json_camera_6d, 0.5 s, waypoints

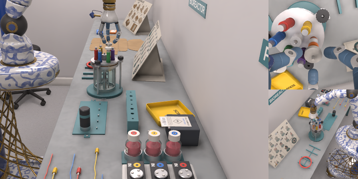R -125 -246 1523, -4 91 40, 74 -25 63, 40, tips 0 -28 147, 24 14 146, -24 14 147. Base. Camera 668, 3 -91 -41
{"arm": {"position": [-0.125, -0.246, 1.523], "rotation": [-0.676, -0.319, 0.664, 0.736, -0.247, 0.630], "gripper": 0.040, "thumb": [0.000, -0.028, 0.147], "index": [0.024, 0.014, 0.146], "middle": [-0.024, 0.014, 0.147]}, "base": [0.000, 0.000, 0.000]}

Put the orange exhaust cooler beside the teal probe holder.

{"arm": {"position": [-0.127, -0.206, 1.542], "rotation": [-0.673, -0.317, 0.668, 0.739, -0.251, 0.626], "gripper": 0.040, "thumb": [0.000, -0.028, 0.147], "index": [0.025, 0.014, 0.147], "middle": [-0.024, 0.014, 0.147]}, "base": [0.000, 0.000, 0.000]}
